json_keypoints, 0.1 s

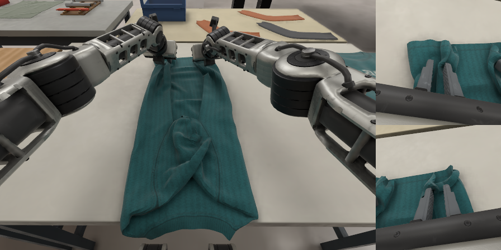R 774 -56 827, 77 15 -62, 20 -98 1, 20. L 758 86 829, 68 -9 -73, -14 -99 0, 20. Base. Head 0 48. Camera 119 0 1152, 67 0 -74, 0 -100 0
{"right": {"points": [681.6, -74.6, 901.6, 769.9, -36.7, 827.1, 778.0, -75.6, 827.4]}, "left": {"points": [675.7, 97.5, 916.0, 754.8, 66.8, 828.8, 760.3, 106.0, 829.0]}, "base": [0.0, 0.0, 0.000], "head": [0.000, 0.837]}

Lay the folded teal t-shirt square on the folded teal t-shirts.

{"right": {"points": [677.7, -74.5, 916.9, 766.0, -36.6, 842.3, 774.0, -75.5, 842.6]}, "left": {"points": [671.7, 98.2, 929.3, 750.9, 67.6, 842.2, 756.4, 106.8, 842.4]}, "base": [-0.1, 0.0, 0.000], "head": [0.001, 0.839]}
